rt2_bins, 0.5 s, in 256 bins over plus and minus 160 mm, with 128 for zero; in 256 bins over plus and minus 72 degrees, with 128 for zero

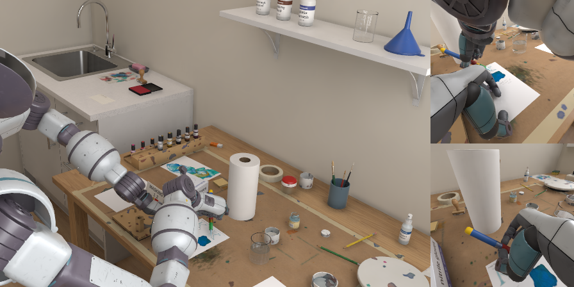R 876 22 800, 33 39 -86, 72 -70 -4, 0, tips 24 41 133, 27 71 135, 8 51 81. L 690 16 759, -13 -39 -91, -94 34 0, 22, tips 25 -28 133, 25 -87 135, 8 -54 91. Base. Camera -171 -1099 1854, 61 66 -44, 75 -66 5

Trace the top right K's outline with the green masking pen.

0 131 127 128 128 128 128 255 128 128 128 128 128 128 128 128 128 128 128 128 128 128 128 209 128 128 128 128 128 128 128 128 128 128 128 128
